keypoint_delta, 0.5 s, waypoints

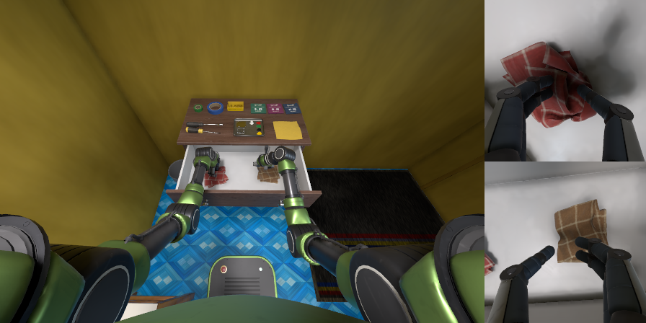R 121 781 529, 1 93 38, 100 -1 -1, 31, tips 0 -25 146, 12 23 146, -12 23 146. L -171 873 547, -1 99 -11, 30 11 95, 36, tips 0 27 145, 12 -26 146, -12 -26 147. Base. Head 0 54. Camera 883, 0 81 58, 100 0 0

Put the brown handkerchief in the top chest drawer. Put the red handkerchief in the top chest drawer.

R500500500504500500495500500t500500500i500500500m500501500 L496505485509496530506508520t500505502i500500500m500499500 B500500500
